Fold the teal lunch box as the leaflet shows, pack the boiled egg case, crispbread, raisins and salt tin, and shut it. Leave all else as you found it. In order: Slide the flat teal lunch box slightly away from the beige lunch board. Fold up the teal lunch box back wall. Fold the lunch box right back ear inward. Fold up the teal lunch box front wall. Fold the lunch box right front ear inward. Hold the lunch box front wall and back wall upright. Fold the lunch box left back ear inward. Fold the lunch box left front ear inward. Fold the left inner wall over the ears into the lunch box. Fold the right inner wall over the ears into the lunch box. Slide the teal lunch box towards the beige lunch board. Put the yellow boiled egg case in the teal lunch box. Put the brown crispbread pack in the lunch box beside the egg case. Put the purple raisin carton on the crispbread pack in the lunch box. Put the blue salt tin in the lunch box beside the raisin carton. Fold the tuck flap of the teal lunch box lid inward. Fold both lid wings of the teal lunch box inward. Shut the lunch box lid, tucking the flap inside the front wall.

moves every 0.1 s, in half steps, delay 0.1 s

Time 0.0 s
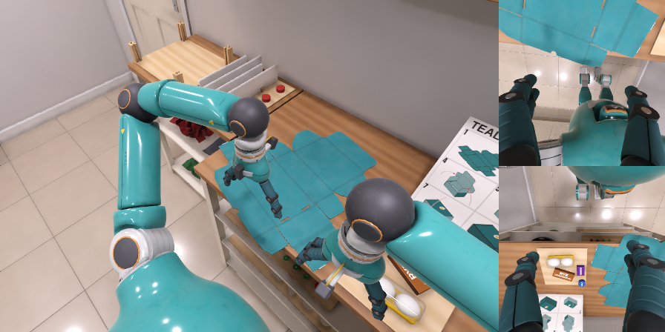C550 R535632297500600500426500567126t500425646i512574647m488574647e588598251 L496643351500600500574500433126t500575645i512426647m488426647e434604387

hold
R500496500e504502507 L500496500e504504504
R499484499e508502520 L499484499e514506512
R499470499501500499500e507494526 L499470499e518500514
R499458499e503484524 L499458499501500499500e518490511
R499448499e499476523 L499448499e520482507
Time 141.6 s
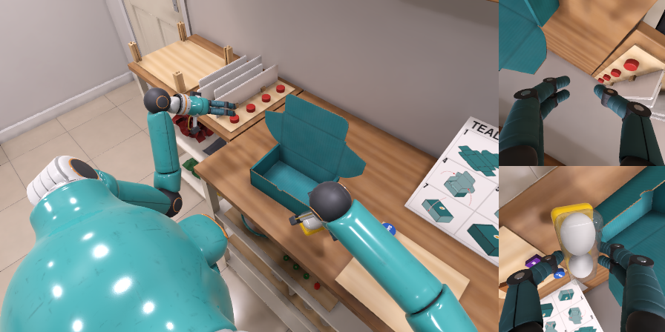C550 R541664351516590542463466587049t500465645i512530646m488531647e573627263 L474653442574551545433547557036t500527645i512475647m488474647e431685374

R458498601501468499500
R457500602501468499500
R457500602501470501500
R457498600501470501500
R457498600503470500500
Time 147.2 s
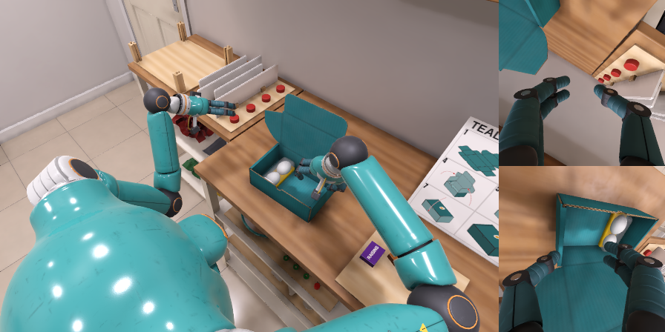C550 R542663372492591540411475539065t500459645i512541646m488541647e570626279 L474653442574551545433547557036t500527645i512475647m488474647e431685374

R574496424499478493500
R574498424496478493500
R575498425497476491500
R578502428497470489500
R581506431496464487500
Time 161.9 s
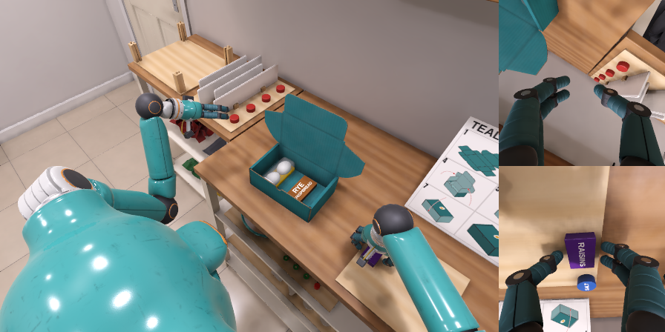C550 R576690335516597516429500570056t500463645i512536646m488536647e575633251 L469653438572551548430547554036t500527645i512475647m488474647e428685368

hold
R500500500t500505500i500495500m500495500
R500502500
Rt500505500i500495500m500495500
Rt500505500i500495500m500495500
Rt500505500i500495500m500495500
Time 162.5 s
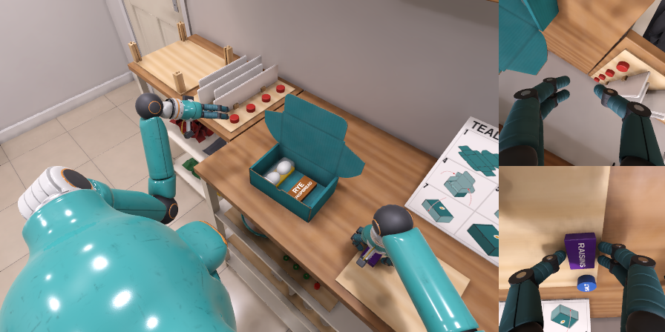C550 R576691335516597516429500570046t500468645i512531646m488531647e574633251 L469653438572551548430547554036t500527645i512475647m488474647e428685368

Rt500505500i500500501m500495500
Rt500505500i500501500m500495500
Rt500505500i500501500m500495500
Rt500502499i500496499m500498499
Rt500505499i500494499m500495499
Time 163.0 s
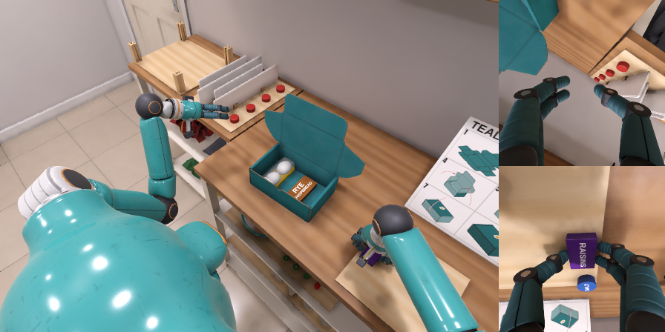C550 R576691335516597516429500570039t500473646i512531647m488527647e574633251 L469653438572551548430547554036t500527645i512475647m488474647e428685368

R500500500t500508497i500491498m500493497
R500488500t500508498m500492498
R500474500t500508498m500491498
R495458497i500495499
R485448495
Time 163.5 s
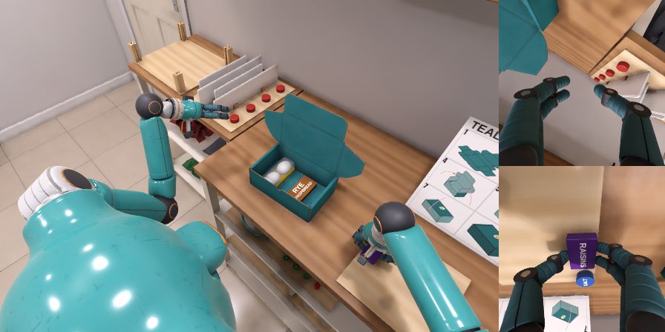C550 R576687335516597516429500571035t500474645i512527646m488526646e575632251 L469653438572551548430547554036t500527645i512475647m488474647e428685368

R470430497498498501500e505464506
R457420506498496501500e506460519
R453436541500496500500
R450464576500494500500
R442484588498494501500
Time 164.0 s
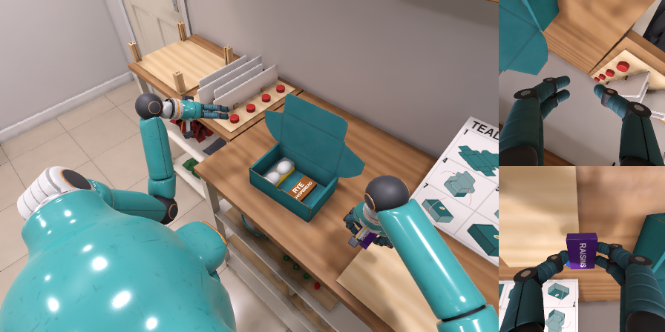C550 R566669340515597517427500569035t500474645i512527646m488526646e576624257 L469653438572551548430547554036t500527645i512475647m488474647e428685368

R431494585500496500500
R423498579
R421500577500498500500
R421502577
R423504576500498500500
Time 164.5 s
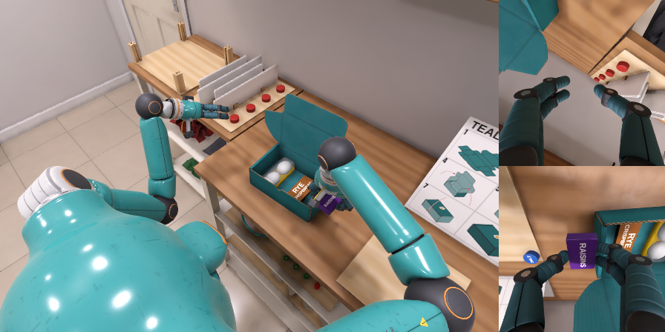C550 R546668363515598516425500566035t500474645i512527646m488526646e570627285 L469653438572551548430547554036t500527645i512475647m488474647e428685368

R433506569
R444510560501498502500
R456514552
R463516543
R477510525
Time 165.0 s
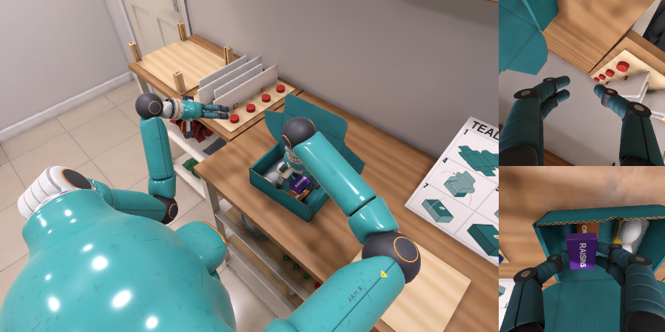C550 R530671381514598516424500565035t500474645i512527646m488526646e558628305 L469653438572551548430547554036t500527645i512475647m488474647e428685368

R492504509
hold
hold
hold
hold
R502524499
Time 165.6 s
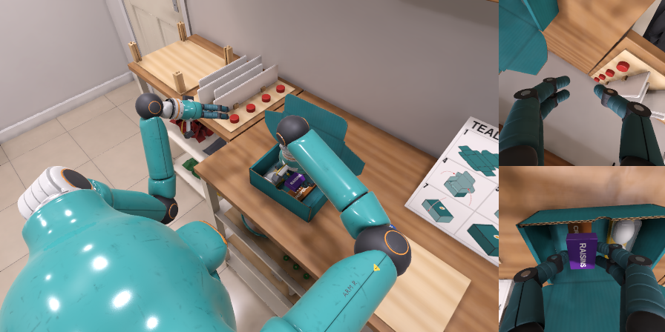C550 R528672383514598517424500565035t500474645i512527646m488526646e555628308 L469653438572551548430547554036t500527645i512475647m488474647e428685368

R503546500
R503554500
R503548500
R502536499
R500522500
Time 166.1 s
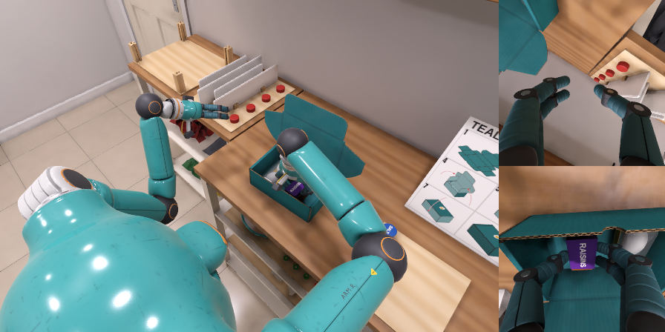C550 R529683383514598517424500565035t500474645i512527646m488526646e555634307 L469653438572551548430547554036t500527645i512475647m488474647e428685368

R501516502
R502514499
R500508500
R500502500
hold
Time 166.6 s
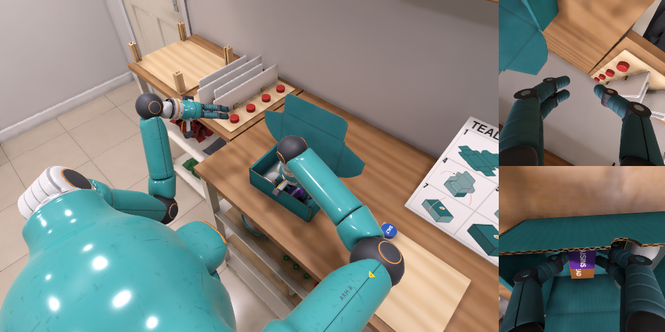C550 R529687383514598517424500565035t500474645i512527646m488526646e554636306 L469653438572551548430547554036t500527645i512475647m488474647e428685368

hold
Rt500504499i500498500m500496499
Rt500501500i500499500m500499500
Rt500498500i500501500m500502500
Rt500497500i500503500m500503500
Rt500497500i500503500m500503500
hold
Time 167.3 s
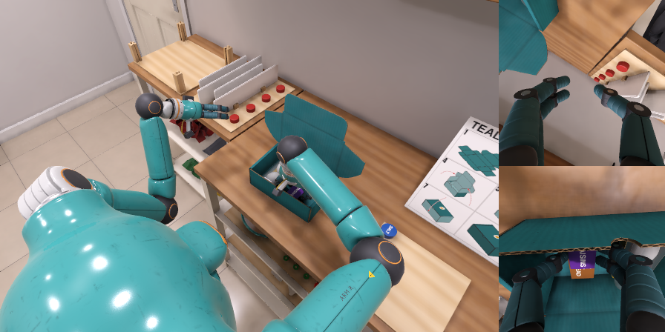C550 R529687383514598517424500565039t500472645i512529646m488528647e554636306 L469653438572551548430547554036t500527645i512475647m488474647e428685368

Rt500498500i500501500
hold
R500494500
R500480500t500499500
R500462500
R499446498
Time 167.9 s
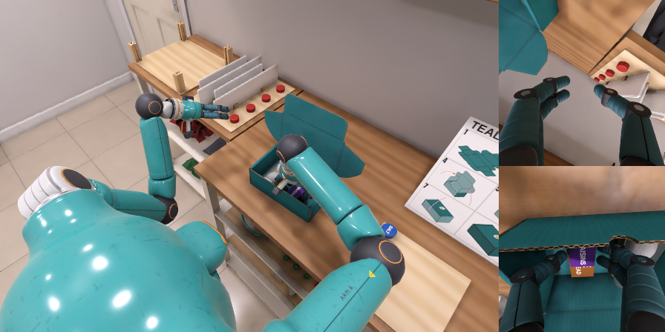C550 R529685383514598517424500565044t500469645i512530646m488530647e555635307 L469653438572551548430547554036t500527645i512475647m488474647e428685368

R499436498
R499432498
R499446498
R499476498
hold
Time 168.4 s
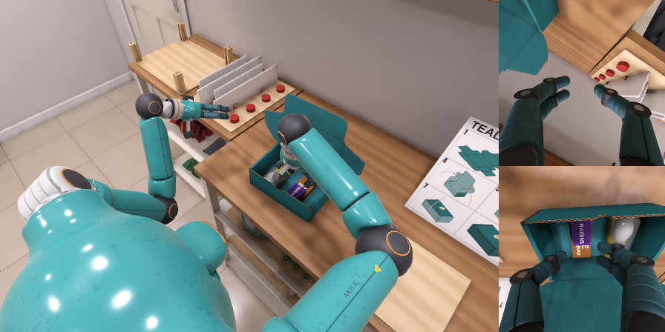C550 R529669382514597517424500565044t500469645i512530646m488530647e556627308 L469653438572551548430547554036t500527645i512475647m488474647e428685368

hold
hold
R525486465500502500500t500494500i500506500m500506500e527488471
R552472432500506500500
R571474427500508500500
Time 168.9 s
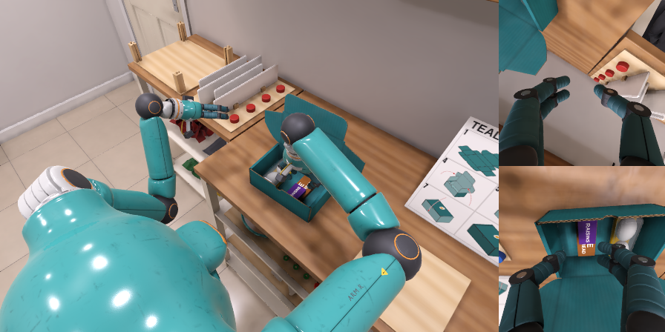C550 R532667377515597517425500566050t500466645i512533646m488532647e558626306 L469653438572551548430547554036t500527645i512475647m488474647e428685368

R580486437500510500500i500502500
R588490449500510500500
R594492455499510498500
R595494454499512498500
R596496455500512500500
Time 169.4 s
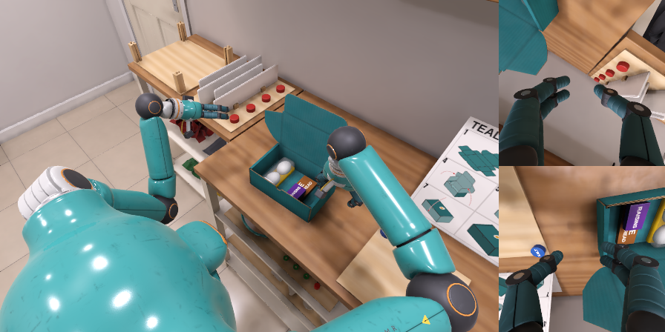C550 R556663361517597516432500573056t500463645i512536646m488535647e570624286 L469653438572551548430547554036t500527645i512475647m488474647e428685368

R596502461500516500500
R597508468500522500500
R600514471500526500500
R594516473499526498500
R558510484499516498500
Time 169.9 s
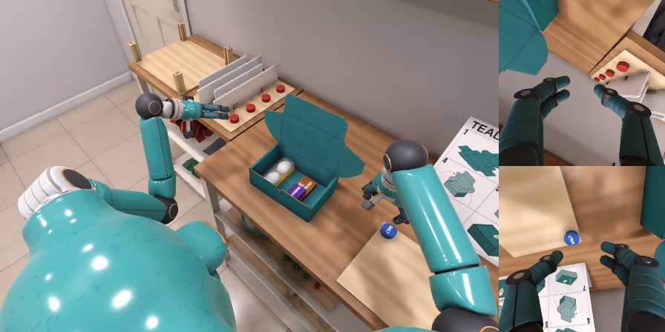C550 R583665351519598512447500585056t500463645i512536646m488535647e574623272 L469653438572551548430547554036t500527645i512475647m488474647e428685368

R517502495
hold
hold
R504536502
R510572505
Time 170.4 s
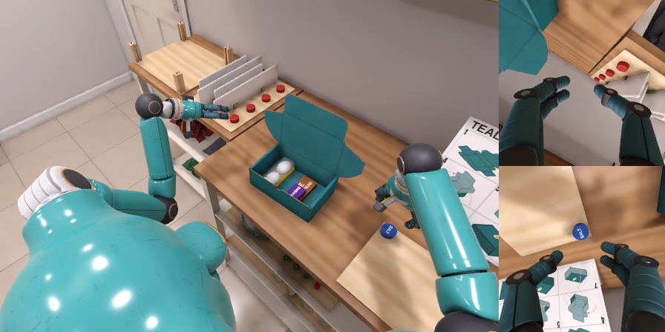C550 R588666350520597511451500587056t500463645i512536646m488536647e575623270 L469653438572551548430547554036t500527645i512475647m488474647e428685368

R511588506
R510578505
R508560503
R505540503
R505530503e497506500
